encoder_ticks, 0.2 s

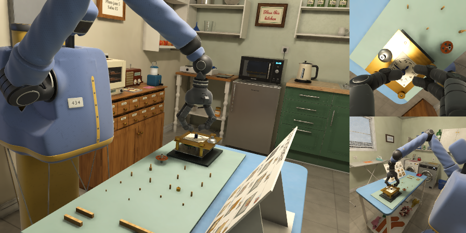R joints 140 -1 -121 107 -45 39 -27, 612 183 122, -1 -1 -100, -68 -73 1, 22, tips 0 -23 158, 15 22 160, -15 21 160. Torso joints 455. Base. Camera 1141 -782 472, -53 81 -26, 82 57 8
3636,2031,666,3260,1536,2494,1737,22,0,-23,158,15,22,160,-15,21,160,455,0,0,2048

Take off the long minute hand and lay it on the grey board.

3652,2010,655,3255,1577,2509,1586,22,0,-23,158,15,22,160,-15,22,160,454,0,0,2048
